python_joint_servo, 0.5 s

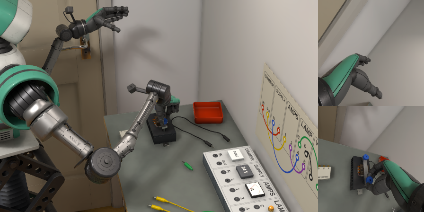R joints 38 47 -27 105 63 -74 -9, 517 -206 93, -1 -1 -100, 76 65 -2, 18, tips 15 31 124, 23 63 125, 6 65 125, -10 41 59, -21 40 54. L joints 14 -10 -7 138 -2 -52 67, 522 112 362, 74 -67 -8, -66 -70 -27, 96, tips 15 12 123, 21 -106 124, 4 -106 125, -13 -107 122, -28 -104 102. Torso joints 283. Camera -300 -1540 1242, 42 70 -57, 86 -51 0
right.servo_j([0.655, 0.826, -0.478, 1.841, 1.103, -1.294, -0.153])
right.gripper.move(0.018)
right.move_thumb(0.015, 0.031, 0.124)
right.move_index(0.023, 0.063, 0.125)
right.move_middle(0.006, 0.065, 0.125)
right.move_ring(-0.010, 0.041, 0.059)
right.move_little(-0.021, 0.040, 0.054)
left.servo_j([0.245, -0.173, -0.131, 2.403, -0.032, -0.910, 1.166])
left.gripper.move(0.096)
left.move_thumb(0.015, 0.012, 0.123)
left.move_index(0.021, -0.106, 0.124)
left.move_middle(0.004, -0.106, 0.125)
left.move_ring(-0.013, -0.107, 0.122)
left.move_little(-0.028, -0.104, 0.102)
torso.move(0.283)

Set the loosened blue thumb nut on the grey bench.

right.servo_j([0.631, 0.871, -0.441, 1.924, 1.116, -1.320, -0.086])
right.gripper.move(0.003)
right.move_thumb(0.015, 0.035, 0.123)
right.move_index(0.023, 0.062, 0.125)
right.move_middle(0.006, 0.060, 0.124)
left.servo_j([0.243, -0.174, -0.132, 2.406, -0.034, -0.910, 1.166])
